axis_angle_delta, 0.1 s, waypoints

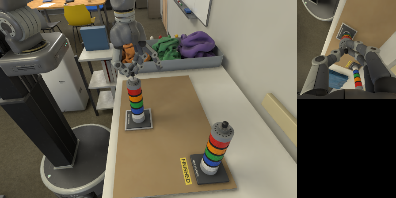R 496 -221 293, 0 0 -100, 92 39 0, 10, tips 0 -18 176, 30 7 176, 0 15 179, -30 100 174. Base. Camera 520 -766 626, 4 75 -67, 99 -10 -5

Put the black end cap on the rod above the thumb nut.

position: 0.0 0.0 -0.2; rotation: -0.48 -0.44 -0.76 0.6; gripper: 0.0; thumb: 0.0 0.6 -0.2; index: 0.0 -0.1 0.0; middle: 0.0 -0.9 -0.3; ring: 0.0 -0.1 0.0
base: -0.1 0.0 0.0
